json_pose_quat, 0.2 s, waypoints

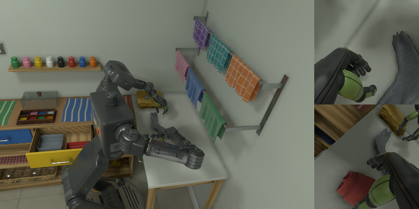R 342 -25 230, 1 0 -100, 18 98 0, 96, tips 15 -12 123, 21 106 124, 4 106 125, -13 107 122, -28 104 102. L 478 243 258, 5 -6 -100, -72 69 -8, 30, tips 15 -24 125, 21 -70 126, 4 -69 125, -13 -70 122, -28 -72 109. Base. Camera -252 -944 1383, 40 69 -60, 90 -43 10
{"right": {"position": [0.342, -0.025, 0.230], "rotation": [0.004, 0.088, 0.996, -0.001], "gripper": 0.096, "thumb": [0.015, -0.012, 0.123], "index": [0.021, 0.106, 0.124], "middle": [0.004, 0.106, 0.125], "ring": [-0.013, 0.107, 0.122], "little": [-0.028, 0.104, 0.102]}, "left": {"position": [0.478, 0.243, 0.258], "rotation": [0.013, -0.392, 0.919, -0.036], "gripper": 0.030, "thumb": [0.015, -0.024, 0.125], "index": [0.021, -0.070, 0.126], "middle": [0.004, -0.069, 0.125], "ring": [-0.013, -0.070, 0.122], "little": [-0.028, -0.072, 0.109]}, "base": [0.000, 0.000, 0.000]}

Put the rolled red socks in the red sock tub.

{"right": {"position": [0.343, -0.025, 0.226], "rotation": [0.004, 0.075, 0.997, -0.001], "thumb": [0.015, -0.013, 0.123], "little": [-0.028, 0.103, 0.103]}, "left": {"gripper": 0.031, "thumb": [0.015, -0.024, 0.124], "little": [-0.028, -0.071, 0.110]}}
